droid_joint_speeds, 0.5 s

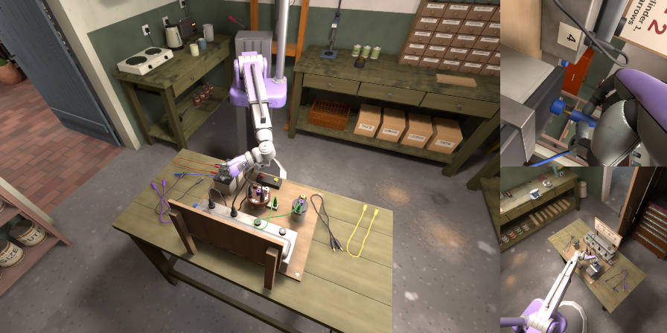R joints -13 79 132 -74 -78 21, 690 -67 998, -27 -89 -36, 96 -29 -1, 0, tips 18 36 104, 19 60 104, 7 33 75, -8 29 68, -17 31 60. Torso joints 706. Base. Camera 1377 167 1762, -69 -10 -72, -12 99 -2

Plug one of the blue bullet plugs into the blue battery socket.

[0.00, -0.01, 0.002, 0.00, 0.00, 0.01, 1.00, 0.001, 0.002, 0.000, 0.001, -0.002, -0.002, 0.000, -0.001, -0.003, 0.000, 0.000, -0.001, 0.000, 0.000, -0.002, 0.000, 0.000, 0.000, 0.000]
